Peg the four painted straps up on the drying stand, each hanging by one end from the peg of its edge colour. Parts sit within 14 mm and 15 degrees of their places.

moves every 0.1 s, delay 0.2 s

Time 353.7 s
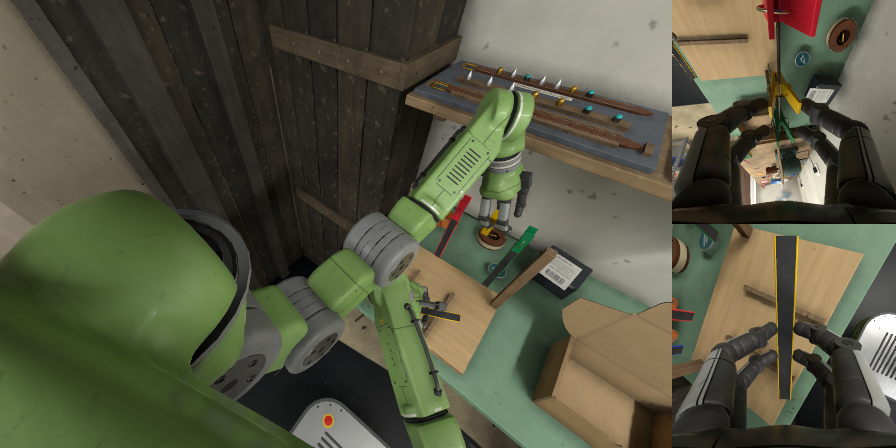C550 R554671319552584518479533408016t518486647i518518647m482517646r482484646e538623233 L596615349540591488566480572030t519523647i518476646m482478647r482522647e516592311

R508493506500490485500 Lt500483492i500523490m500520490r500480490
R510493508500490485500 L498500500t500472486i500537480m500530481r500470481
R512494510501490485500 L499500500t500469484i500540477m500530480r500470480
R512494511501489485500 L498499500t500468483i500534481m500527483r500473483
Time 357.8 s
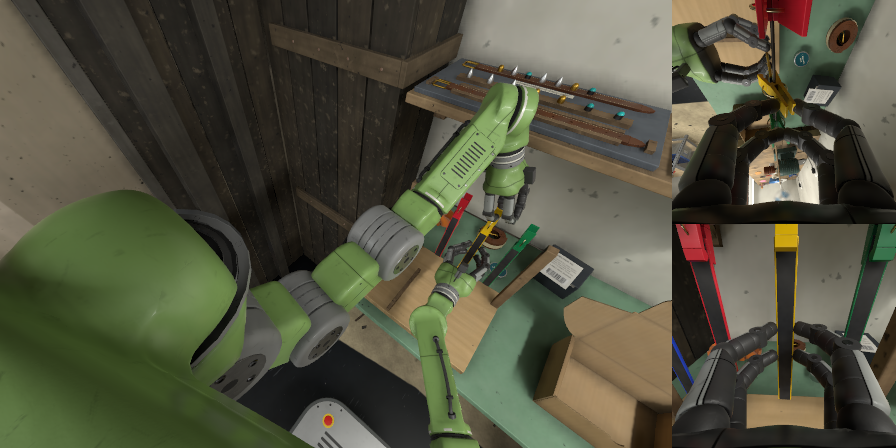C550 R592652351564498577577497436016t518486647i518518647m482517646r482485646e545636227 L597614351539591487566482573010t518514645i518488644m482495641r482505641e517589313

Lt500479489i500523489m500521488r500479488
L496500498502501498500t500492497i500508497m500508497r500492497
L495500496503501498500t500501500i500499500m500499500r500501500
L494500496t500501500
Lt500499499i500502499m500499499r500501499
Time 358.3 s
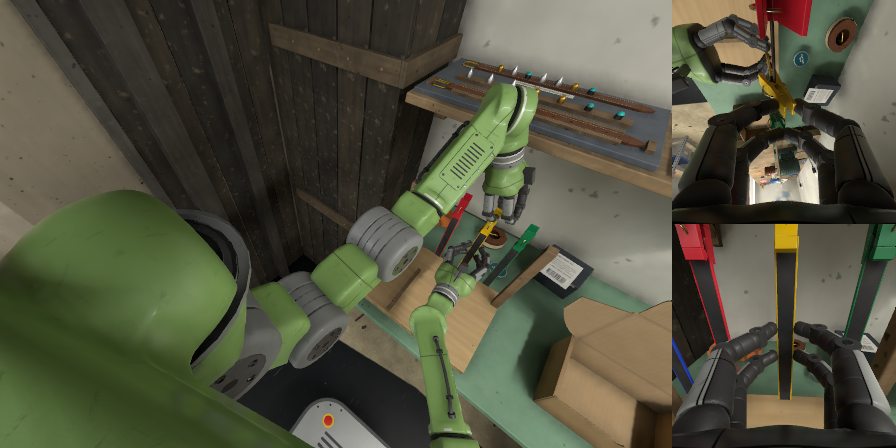C550 R592652351564498577577497436016t518486647i518518647m482517646r482485646e545636227 L597614350540591488566481572015t519516646i518485644m482494642r482506642e517590313

R499499500 L497500499t500498499i500503499m500499500r500501500
Lt500501498i500499499m500492501r500508501
Lt499503499i500496501m500488503r500512503
Lt499503499i500494501m500487503r500513503
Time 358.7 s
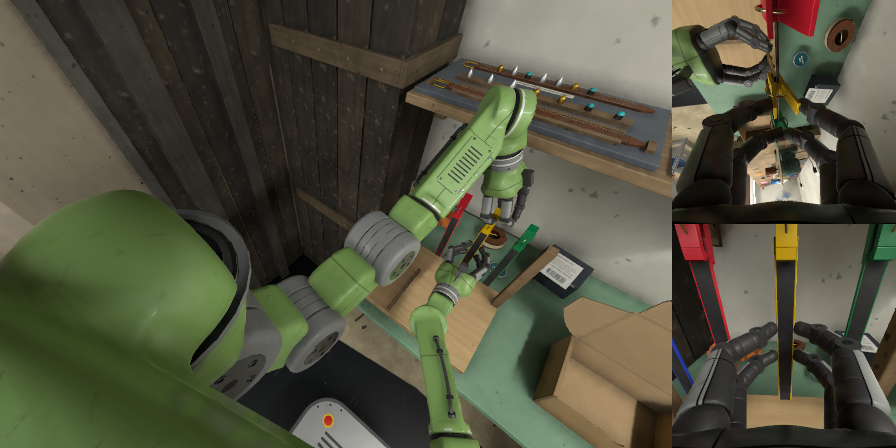C550 R592652351564498577577497436016t518486647i518518647m482517646r482485646e545636227 L596614350540591489566479572024t519521647i518481645m482492642r482508642e516591311

Rt500504499i500495499m500496499r500503499 Lt499504500i500493502m500490503r500510503
Rt500501500i500498500m500499500r500501500 L497499499t500508500i500490501m500488502r500512502
R498499499t500499500i500501500m500501500r500499500 L496497499t500512501i500487501m500485502r500515502
R497500498t500499500i500501500m500501500r500499500 L496496499t500509501i500491501m500488501r500512501
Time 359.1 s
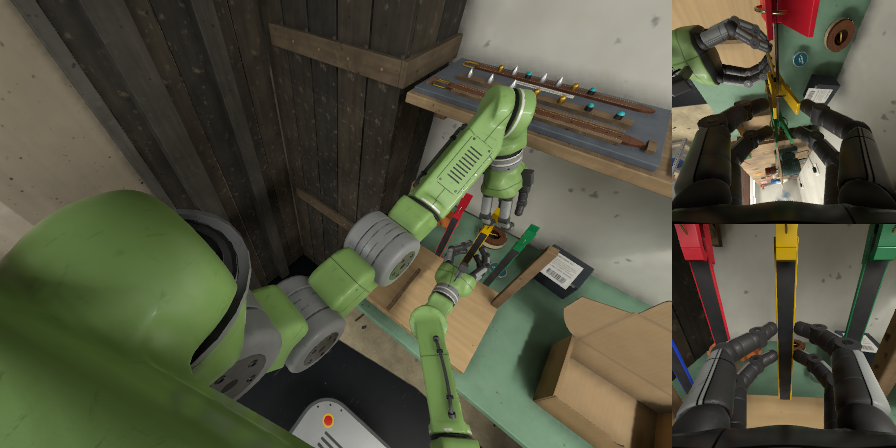C550 R592652351564498577577497436016t518486647i518518647m482518646r482485646e545636227 L596614350541591489566479572035t518525646i518475646m482479646r482521646e516591311

R495500496t500498500i500502500m500502500r500498500 L495495500i500495500m500492500
R491500491t500498500i500503500m500503500r500497500 L493491500
R488499486t500493500i500505500m500506500r500494500 L491485500
R483499480t500488499i500510499m500511500r500489500 L487480498r500501500
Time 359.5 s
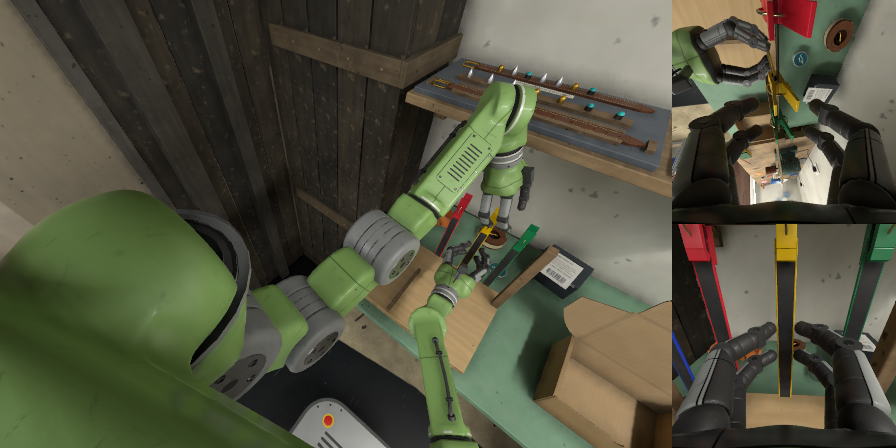C550 R591652350564498577577497436020t518484648i518520647m482519647r482483646e544636227 L595612350541591489566479572055t518535647i518465647m482465647r482534647e516591311

R478497476t500487499i500510499m500511500r500488500 L483478494
R475497472i500506499m500507500r500492500 L478480489
R474496471m500502500 L475483485
R476495473t500499500 L475488482
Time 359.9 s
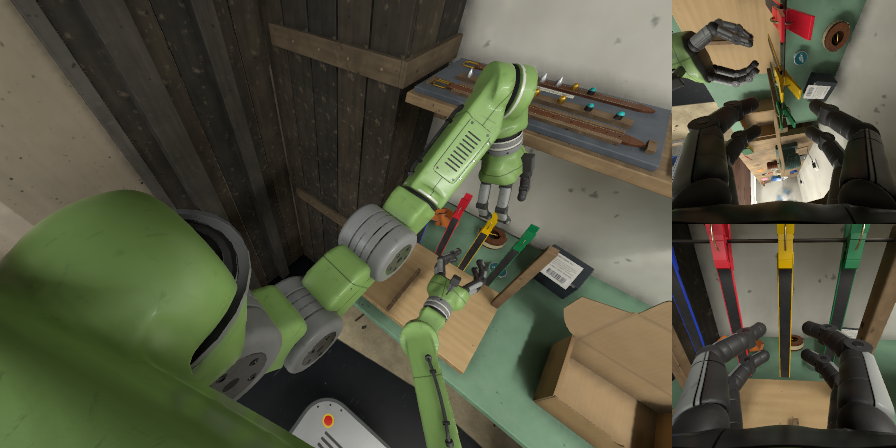C550 R583651341564498577577497436042t518471647i518530647m482530647r482472647e543636218 L590604348541591489566479572055t518536647i518465647m482464647r482535647e514587311

R480496477 L477494481
R485498484 L481499483
R490499490 L485501487
R494499496e500501498 L491501493e497496495
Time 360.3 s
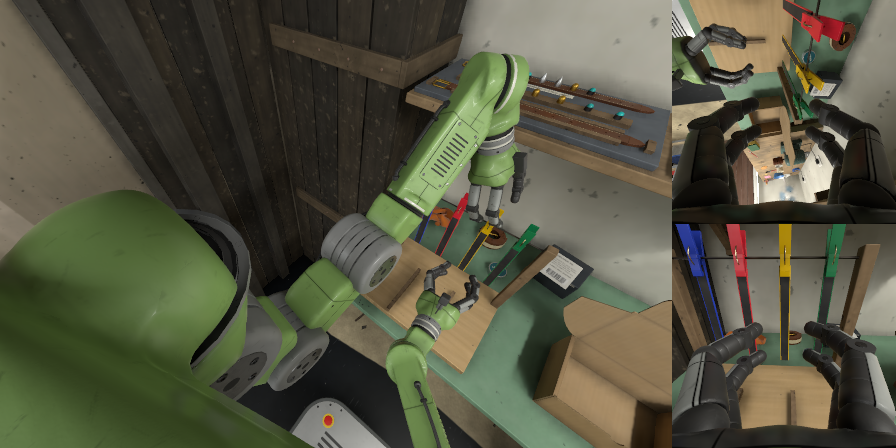C550 R575650330564499577577497436045t518469647i518531646m482531647r482470646e544635208 L581599341541590489566478572055t518536647i518464647m482464647r482535647e507587306

R497500499
L498500499
hold
hold
